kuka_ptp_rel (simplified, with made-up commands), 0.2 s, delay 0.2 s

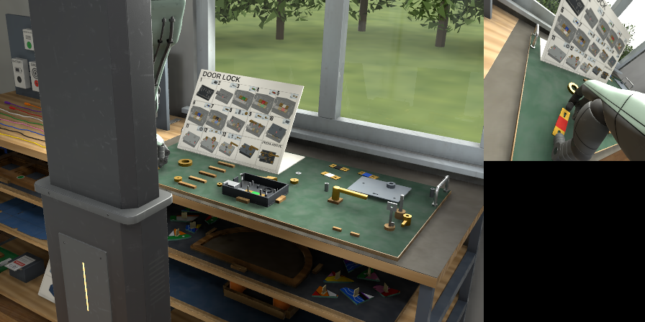R joints -59 33 46 -37 -83 99, 488 445 18, 0 0 -100, 83 -55 0, 36, tips 20 19 136, 20 94 137, 8 53 89, -13 49 79. Torso joints 807. Base. Camera -800 -758 735, 78 51 -37, 55 -83 1

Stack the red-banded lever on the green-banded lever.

PTP_REL {A1 0.02, A2 0.03, A3 -0.10, A4 0.00, A5 0.07, A6 0.03}
GRIP(19.9)
SET_thumb({thumb_x -2.0, thumb_y 0.5, thumb_z 4.9})
SET_index({index_x -0.7, index_y -2.0, index_z 4.6})
SET_middle({middle_x 0.0, middle_y 0.0, middle_z -1.5})
SET_ring({ring_x 0.0, ring_y 0.0, ring_z -1.6})
